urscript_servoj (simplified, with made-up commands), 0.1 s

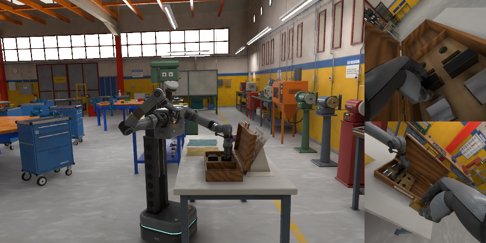R joints -40 76 86 129 114 -94 5, 330 -416 1155, 1 0 -100, 94 34 0, 8, tips 17 33 123, 24 58 125, 6 58 125, -14 43 56. L joints 61 23 -56 86 65 -62 -1, 595 -111 858, -1 1 -100, -40 92 2, 29, tips 17 -24 124, 26 -69 125, 6 -70 125, -13 -40 64. Torso joints 582. Base. Camera 1220 -2008 1429, -46 88 -15, 89 46 -3
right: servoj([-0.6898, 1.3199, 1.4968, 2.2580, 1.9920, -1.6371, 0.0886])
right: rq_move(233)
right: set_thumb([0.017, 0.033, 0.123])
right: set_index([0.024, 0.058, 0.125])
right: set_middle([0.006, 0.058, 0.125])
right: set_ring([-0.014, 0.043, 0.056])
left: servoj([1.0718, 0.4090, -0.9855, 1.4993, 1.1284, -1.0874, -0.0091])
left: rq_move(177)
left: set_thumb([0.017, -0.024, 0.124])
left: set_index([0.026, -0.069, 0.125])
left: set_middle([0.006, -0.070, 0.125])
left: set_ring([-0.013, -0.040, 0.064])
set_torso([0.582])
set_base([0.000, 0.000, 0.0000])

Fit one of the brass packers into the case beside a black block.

right: servoj([-0.6892, 1.3218, 1.4989, 2.2570, 1.9933, -1.6386, 0.0901])
right: rq_move(255)
right: set_thumb([0.021, 0.058, 0.113])
right: set_index([0.023, 0.042, 0.118])
right: set_middle([0.006, 0.049, 0.120])
right: set_ring([-0.013, 0.043, 0.056])
left: servoj([1.0713, 0.4121, -0.9834, 1.4999, 1.1311, -1.0882, -0.0123])
left: rq_move(178)
left: set_index([0.025, -0.069, 0.125])
left: set_ring([-0.013, -0.040, 0.067])
set_base([0.000, 0.000, 0.0005])
